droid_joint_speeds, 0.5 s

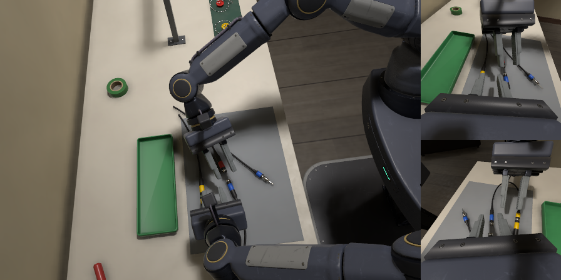R joints -5 67 -2 56 32 75 63, 573 13 63, -27 73 -62, 94 34 -1, 30. L joints 9 58 6 71 34 54 69, 608 70 58, 8 -78 -62, -99 -11 0, 28. Torso joints 528. Camera 576 309 795, 3 -46 -89, -99 10 -9

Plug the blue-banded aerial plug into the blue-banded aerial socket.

[-0.03, 0.01, 0.04, 0.10, -0.21, 0.31, -0.34, 0.69, 0.14, -0.21, 0.13, 0.54, 0.22, -0.40, -0.20, 0.69, 0.000]
